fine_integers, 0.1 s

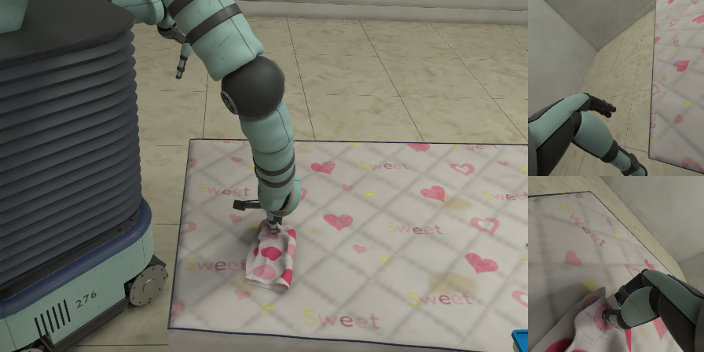R 383 -371 19, -1 -1 -100, 85 52 -1, 0, tips 13 30 105, 18 42 105, 5 40 106. L 467 -20 251, 0 0 -100, -100 0 0, 81, tips 13 10 103, 18 -89 104, 3 -89 105. Camera -312 -911 812, 62 51 -60, 67 -74 5
38274,-37125,1943,-15334,-27322,194,0,1294,3001,10460,1797,4172,10539,504,3977,10572,46673,-2008,25140,22202,-22209,-3,8060,1276,1028,10333,1781,-8899,10427,343,-8949,10525

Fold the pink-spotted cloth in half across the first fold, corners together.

37990,-37278,3052,-15430,-27523,-430,0,1595,5843,9169,1589,2396,9635,409,2900,9987,46642,-1960,25127,22205,-22199,-4,8060,1276,1028,10333,1781,-8899,10427,343,-8949,10526
